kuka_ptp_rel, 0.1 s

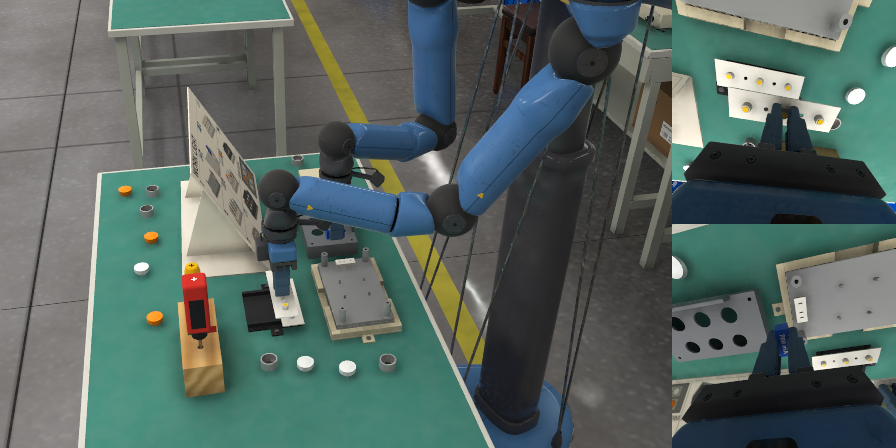R joints -12 -16 127 0 -112 31, 319 -165 97, 0 -1 -100, 32 95 -1, 16. L joints -32 25 78 0 -103 14, 508 -52 94, 1 0 -100, 31 95 0, 12. Torso joints 733. Base. Camera 1062 1086 1089, -42 -71 -56, -86 51 1

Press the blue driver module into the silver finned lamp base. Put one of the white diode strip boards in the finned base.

R: PTP_REL {A1 -1.83, A2 0.45, A3 -0.36, A4 0.02, A5 -0.08, A6 1.84}
R: GRIP(0.0)
L: GRIP(7.5)
